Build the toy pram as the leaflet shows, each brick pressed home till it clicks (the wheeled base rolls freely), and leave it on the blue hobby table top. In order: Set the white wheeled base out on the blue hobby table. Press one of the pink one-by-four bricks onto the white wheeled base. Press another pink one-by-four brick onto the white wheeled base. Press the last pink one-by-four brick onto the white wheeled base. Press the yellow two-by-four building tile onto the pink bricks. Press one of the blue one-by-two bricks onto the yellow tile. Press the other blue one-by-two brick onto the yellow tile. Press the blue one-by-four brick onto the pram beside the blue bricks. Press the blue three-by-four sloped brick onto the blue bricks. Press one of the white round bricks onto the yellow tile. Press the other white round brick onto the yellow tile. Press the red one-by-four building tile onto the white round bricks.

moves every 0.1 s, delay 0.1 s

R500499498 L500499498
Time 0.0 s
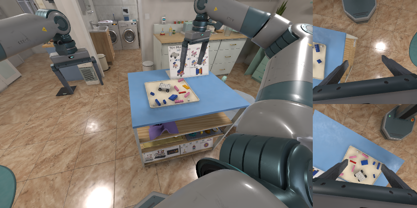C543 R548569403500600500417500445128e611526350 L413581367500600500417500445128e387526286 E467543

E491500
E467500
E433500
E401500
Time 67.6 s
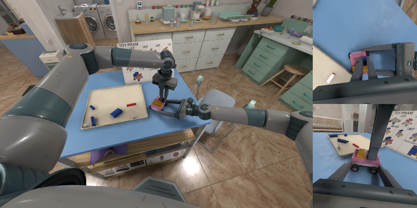C548 R507639370416534542545500589095e630584299 L511629373500600500589500455015e428551355 E512549

hold
hold
L499502499
L499500499
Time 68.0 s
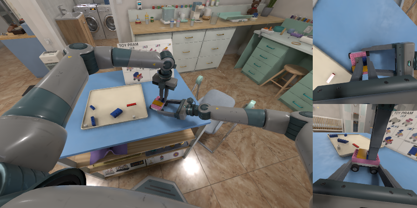C548 R507639370416534542545500589095e630584299 L511629373500600500589500455015e428551355 E512549

L499499499
L499499499500500501515
hold
L500499499500500500500
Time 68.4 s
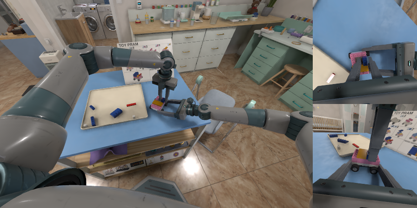C548 R507639370416534542545500589095e630584299 L510629373500600500589500455030e428551355 E512549

hold
L500498499
L500494499
L499488499
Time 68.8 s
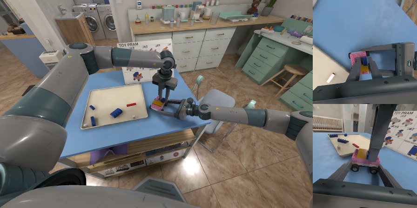C548 R507639370416534542545500589095e630584299 L511629373500600500589500455030e428551355 E512549

L499481499
L499477499
L495481498500498500500
L488489498500496500500
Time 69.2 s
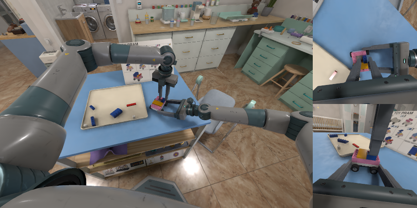C548 R507639370416534542545500589095e630584299 L510623373500600500589500455030e428548355 E512549

L473496498500491500500
L457499498500485500500
L441499497500479500500
L430499496500476500500e437499482
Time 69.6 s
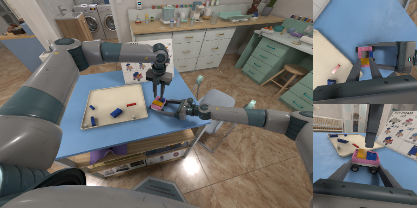C548 R507639370416534542545500589095e630584299 L500622372500600500594500466030e420547353 E512549

L424500495500474500500e434499477
L422501495500473500500e433498472
L421503495499473500500
L421505495499473500500
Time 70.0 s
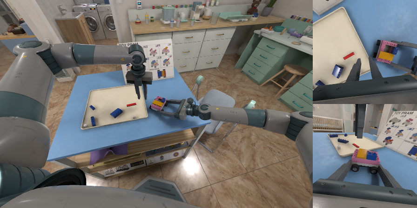C548 R508639370416534542545500589095e630584299 L475622371501600501600499497030e397546346 E512549

L421508495499472501500
L421510495499472501500
L422511495500473501500
L422512495500473501500e451505454
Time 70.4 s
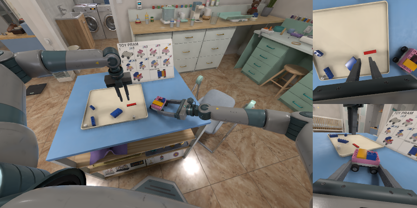C548 R508639370416534542545500589095e631584299 L448625370501600500595499530030e375548332 E512549

L422512495500473501500e455504453
L422511495500472500500e460504453
L423510495500473500500e464505453
L424508495500474501500
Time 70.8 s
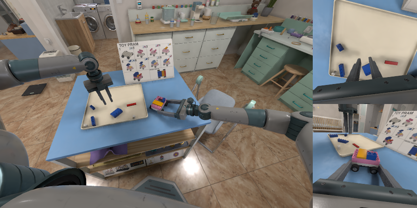C548 R508639370416534542545500589095e631584299 L420629369501600500581499559030e358550315 E512549

L433506496500477501500
L444503496500480501500
L462501497500486501500
L478499498500492501500
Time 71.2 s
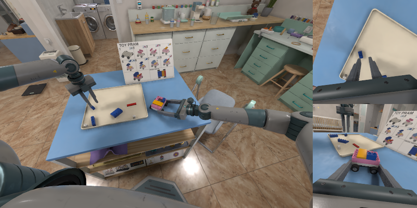C548 R508639370416534542545500589095e631584299 L398631368501600500562500578030e349551301 E512549

L491499499
hold
L499499499500499500500
hold
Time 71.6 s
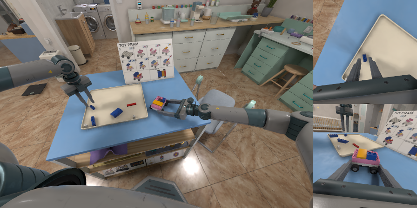C548 R508639370416534542545500589095e631584299 L394631367500600500558500581030e347552298 E512549

hold
hold
hold
hold
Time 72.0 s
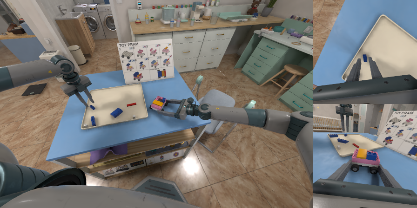C548 R508639370416534542545500589095e631584299 L394631367500600500558500582030e347552297 E512549

L502498499
hold
hold
hold
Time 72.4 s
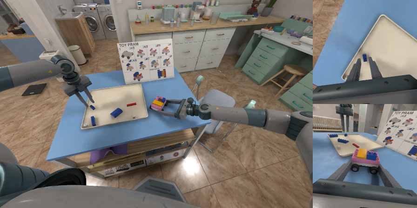C548 R508639370416534542545500589095e631584299 L394631367500600500558500582030e347552297 E512549

hold
L501503499500501500500
L500507499
L500516499
L500522499
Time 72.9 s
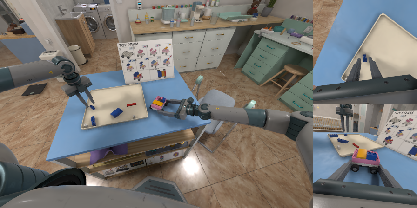C548 R508639370416534542545500589095e631584299 L394633367500600500558500581030e347552298 E512549

L501522499
L501515499
L501508499
L501502499501501500470
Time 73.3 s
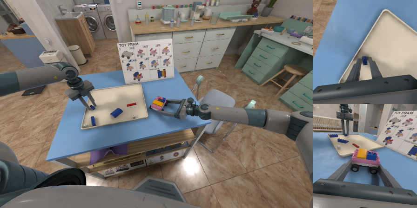C548 R508639370416534542545500589095e631584299 L394640367500600500558500581030e347554299 E512549

hold
hold
hold
L500498499
L500493499
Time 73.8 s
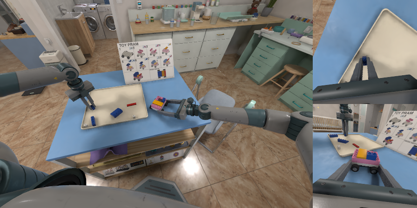C548 R508639370416534542545500589095e631584299 L394640367500600500559500581015e347554298 E512549

L500487499
L501477499
L501472499
L503476499
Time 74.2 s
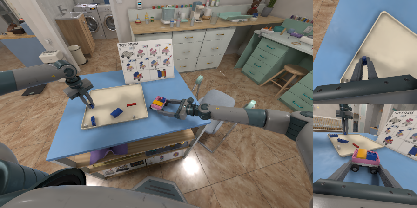C548 R508639370416534542545500589095e631584299 L394636367500600501559499581015e347553298 E512549

L508485500499502500500
L521492502500507500500e508496517
L535495503500513501500e514496525
L553493504500520501500e521496535
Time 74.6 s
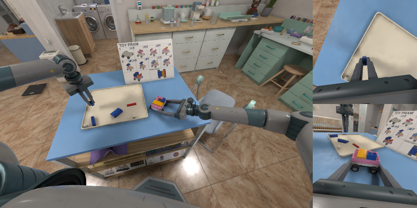C548 R508639370416534542545500589095e631584299 L398631368500600500563500578015e348552299 E512549

L567490505500525500500e528496543
L576486506500529500500e535495550
L580484507500530499500e541492552
L581482507500530499500
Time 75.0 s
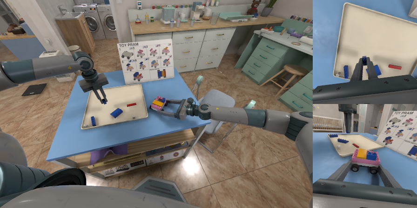C548 R508639370416534542545500589095e631584299 L420628370499600500583500556015e356551312 E512549

L581482507500530499500
L580483507500530500500
L580485507500531500500e559493548
L581488506500531500500e563493545
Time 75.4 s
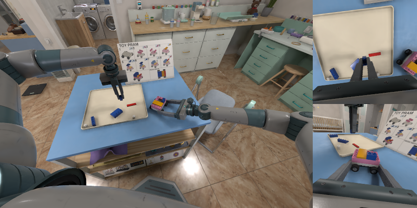C548 R508639370416534542545500589095e631584299 L448622373500600500597500523015e372548330 E512549

L581492506500530499500e566493541
L580496507501530499500
L579497507501530499500
L575498506501528499500
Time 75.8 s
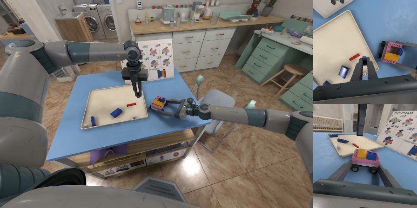C548 R507639370416534542545500589095e630584299 L475620376500600500599500486015e394545344 E512549

L567500505500525499500
L551504504500519499500
L534509502501513500500
L517512501501507500500
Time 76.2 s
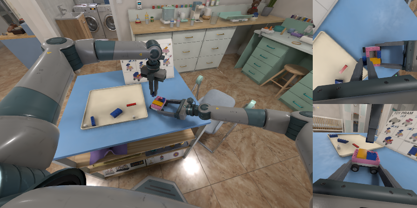C548 R507639370416534542545500589095e630584299 L497620378500600499591500459015e415546352 E512549

L507513500
hold
L500504499
hold
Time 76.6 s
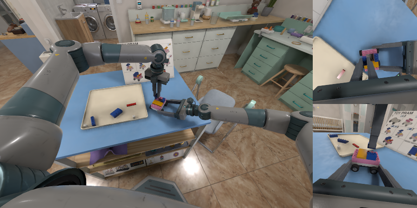C548 R507639370416534542545500589095e630584299 L500624378500600500589500455015e419548353 E512549

hold
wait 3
L498500499
hold
hold
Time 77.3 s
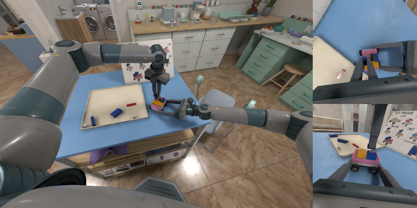C548 R507639370416534542545500589095e630584299 L500625378500600500589500455015e419548353 E512549

hold
hold
hold
L500501500
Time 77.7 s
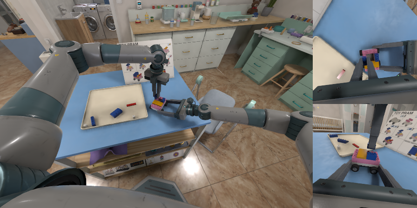C548 R507639370416534542545500589095e630584299 L500625378500600500589500455015e419549353 E512549

L500503500
L500506499
L500507499
L500507499
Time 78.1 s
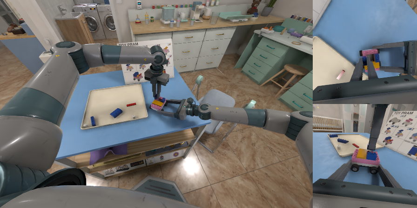C548 R507639370416534542545500589095e630584299 L500626378500600500589500455015e419549353 E512549

L500507499
L500506499
L500506499
L500506499
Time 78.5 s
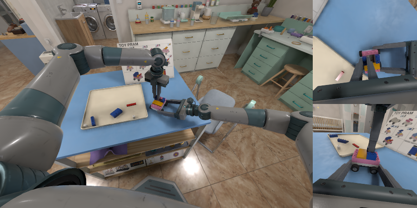C548 R507639370416534542545500589095e630584299 L500628378500600500589500455015e419551353 E512549

L500508499
hold
hold
hold
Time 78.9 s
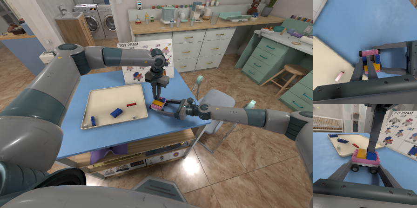C548 R507639370416534542545500589095e630584299 L500629378500600500589500455015e419551354 E512549

hold
hold
hold
L499502499
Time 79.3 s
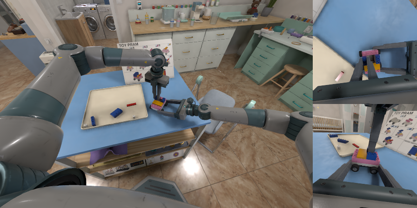C548 R507639370416534542545500589095e630584299 L500629379500600500589500455015e420551354 E512549

L499500499
hold
L500499499501500500515
hold
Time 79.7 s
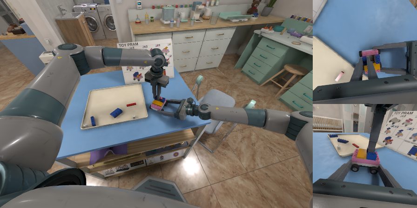C548 R507639370416534542545500589095e630584299 L500629378500600500589500455015e419551354 E512549

L500499499
hold
L499498499
L500494499
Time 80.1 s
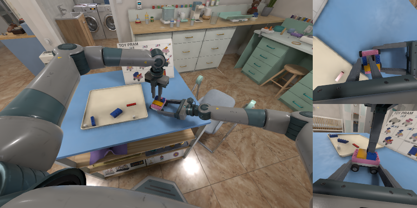C548 R507639370416534542545500589095e630584299 L500629378500600501589501455030e419551353 E512549

L500488499
L500481499
L499477499
L495481498500499500500
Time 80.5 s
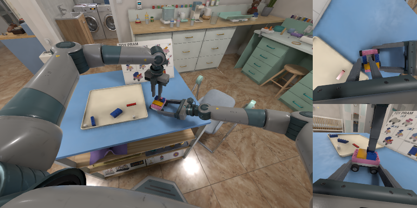C548 R507639370416534542545500589095e630584299 L500625378500600501589500455030e419549353 E512549

L489489495499497500500
L476496490499493500500e477495494
L462499484500489500500
L446499478500484500500
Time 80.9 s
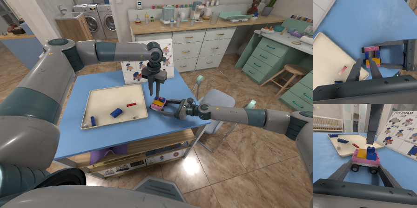C548 R507639370416534542545500589095e630584299 L495622376500600500592500460030e415547352 E512549

L436499474500481500500
L430500472500480500500
L428501471499480500500
L427504470499479500500
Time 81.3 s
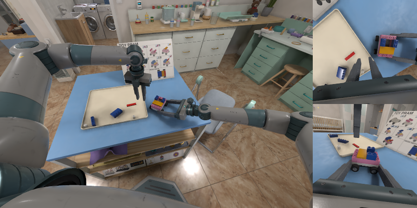C548 R508639370416534542545500589095e630584299 L473622368500600501598500481030e395546345 E512549

L427507470499479500500e435506455
L427511470499479501500e439506452
L427513470499479501500e440507446
L427515470499479501500e445508443
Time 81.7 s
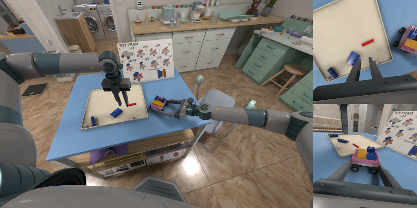C548 R508639370416534542545500589095e631584299 L448624358501600501600499505030e372548330 E512549

L428515470500479500500e447509437
L429513471500479500500e452507434
L431511471500480500500
L439508474499482501500
